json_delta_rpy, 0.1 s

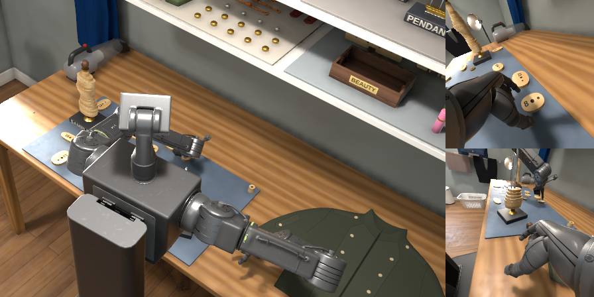R 275 -227 109, -40 34 -85, 65 76 0, 39, tips 12 4 105, 13 75 106, 6 36 62, -8 34 55, -18 33 50. L 623 178 60, 40 -8 -91, -20 -98 0, 38, tips 12 -5 104, 12 -74 105, 5 -36 62, -8 -34 56, -18 -32 50. Base. Camera -734 -536 1596, 66 28 -70, 48 -87 11

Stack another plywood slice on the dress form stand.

{"left": {"position": {"x": 3.9, "y": 0.8, "z": -8.4}}}
